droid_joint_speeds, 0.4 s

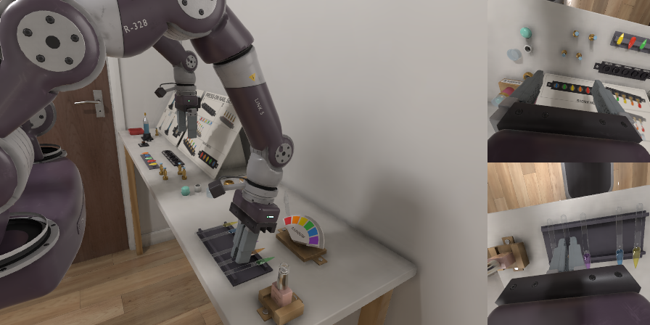R joints -1 38 17 96 0 44 -1, 412 -183 874, -26 -1 -96, -3 100 0, 9. L joints 16 24 13 89 0 54 -16, 472 306 1016, 0 0 -100, 0 100 0, 94. Torso joints 699. Base. Camera 178 -574 1231, 48 81 -33, 86 -50 4

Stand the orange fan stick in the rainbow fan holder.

[-0.12, -0.30, -0.09, 0.06, -0.17, -0.04, 0.04, 0.92, 0.00, 0.00, 0.00, 0.00, 0.00, 0.00, 0.00, 0.00, 0.000, 0.000, 0.000, 0.000]
